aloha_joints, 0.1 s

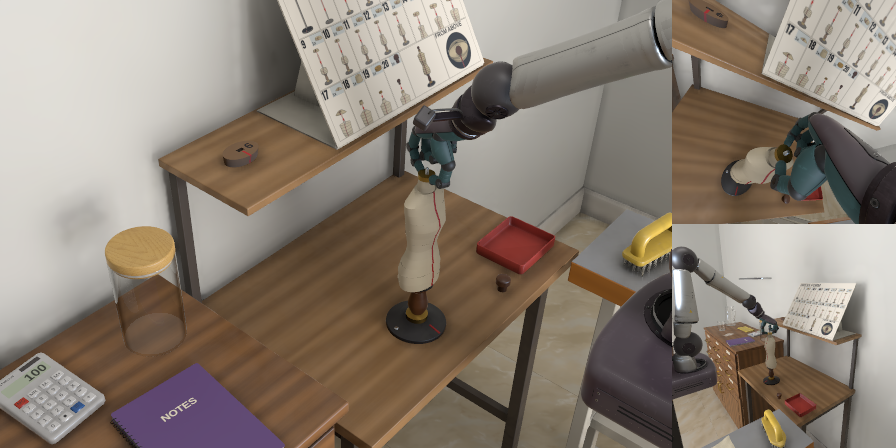R joints 7 6 17 117 -37 27 59, 506 39 314, 3 7 -100, 94 -34 0, 13, tips 17 27 107, 17 65 109, 6 44 65, -10 42 57, -22 41 52. Torso joints 665. Base. Camera -146 976 1070, 54 -59 -60, -74 -67 0
[0.129, 0.110, 0.292, 2.035, -0.639, 0.469, 1.027, 0.14, 0.017, 0.027, 0.107, 0.017, 0.065, 0.109, 0.006, 0.044, 0.065, -0.010, 0.042, 0.057, -0.022, 0.041, 0.052, 0.665, 0.000, 0.000, 0.000]

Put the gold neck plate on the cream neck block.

[0.129, 0.111, 0.292, 2.035, -0.639, 0.469, 1.026, 0.46, 0.014, 0.003, 0.124, 0.018, 0.094, 0.126, 0.004, 0.066, 0.116, -0.010, 0.042, 0.060, -0.021, 0.041, 0.054, 0.665, 0.000, 0.000, 0.000]
